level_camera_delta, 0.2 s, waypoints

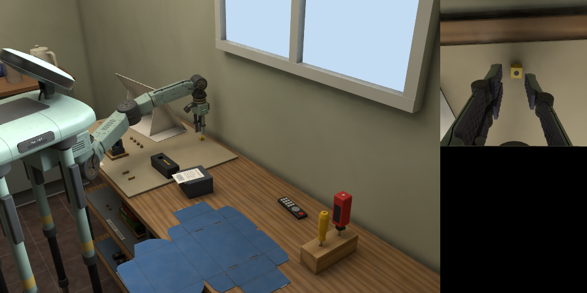R -124 911 1982, 0 100 0, 53 0 -85, 29. Base. Camera 980, -1 45 89, 100 3 0

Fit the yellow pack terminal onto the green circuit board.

R502513497501501499500 B500500500
